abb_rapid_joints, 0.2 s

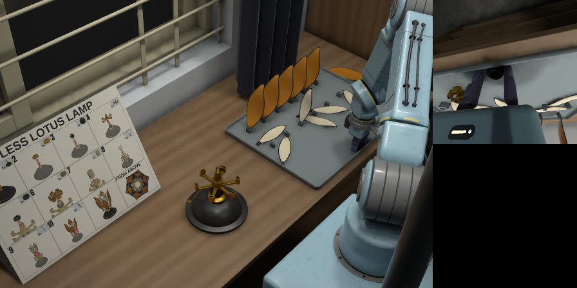R joints 62 59 9 109 -36 17 -31, 332 -390 21, 0 0 -100, -1 100 0, 38. Torso joints 532. Base. Camera -205 781 1139, 50 -54 -67, -73 -69 2
MoveAbsJ [62.1,58.7,9.3,108.8,-36.5,17.4,-30.8], vmax, fine, tool0;
g_MoveTo 37.6;
Set_torso [532.2];
Set_base [0.0,0.0,0.0];

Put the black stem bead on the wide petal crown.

MoveAbsJ [62.0,59.0,9.1,108.7,-36.5,17.1,-30.6], vmax, fine, tool0;
